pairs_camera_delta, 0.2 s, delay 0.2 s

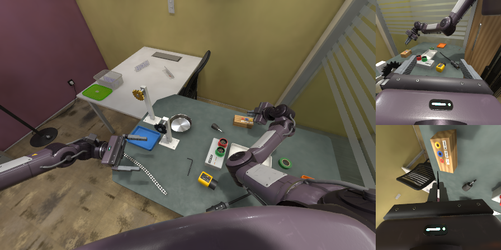R 360 -67 814, -29 -8 95, -39 92 -4, 5. L -180 107 533, 100 8 4, -5 84 -54, 110. Base. Head -11 52. Camera 749, 0 -62 -79

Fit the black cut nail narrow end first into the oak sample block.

R: position x=+36 y=-1 z=+21 rotation rx=-2.9 ry=-3.6 rz=+31.7 grip=-5 | L: position x=+0 y=+0 z=+0 rotation rx=+0.1 ry=+0.0 rz=+0.0 | base forward=+0 left=+0 turn_left=+0.0 | head pan=-0.1 tilt=+0.0
